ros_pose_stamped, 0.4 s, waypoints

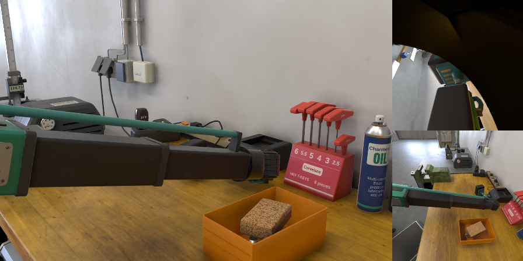R 812 -452 49, 52 84 -18, -9 -16 -98, 0. Camera -246 -548 444, 96 11 -27, 11 -99 -1
pose: {position: {x: 0.8117, y: -0.4523, z: 0.0491}, orientation: {x: -0.740, y: 0.209, z: -0.175, w: 0.615}}
gripper: {position: 0.0000}

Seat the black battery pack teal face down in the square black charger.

pose: {position: {x: 0.8108, y: -0.4547, z: 0.0421}, orientation: {x: -0.742, y: 0.210, z: -0.174, w: 0.612}}
gripper: {position: 0.0400}
